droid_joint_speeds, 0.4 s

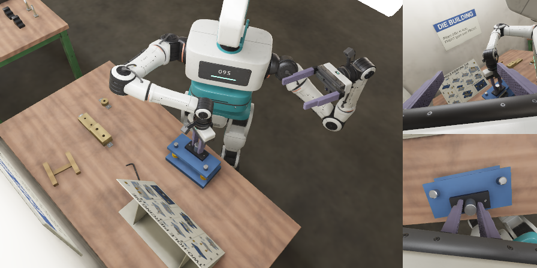R joints 106 22 -101 116 -81 81 140, 357 -51 138, 4 -2 -100, -74 -67 -2, 33. L joints 30 54 51 130 -53 91 -7, 282 250 491, 51 -85 -15, -85 -47 -22, 128. Torso joints 398. Base. Camera 1023 2 1283, -54 -4 -84, -18 98 7

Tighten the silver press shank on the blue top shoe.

[-0.08, 0.01, 0.07, 0.00, -0.05, 0.07, -2.04, 0.74, 0.00, 0.00, 0.00, 0.00, 0.00, 0.00, 0.00, 0.00, 0.001, 0.000, 0.000, 0.000]
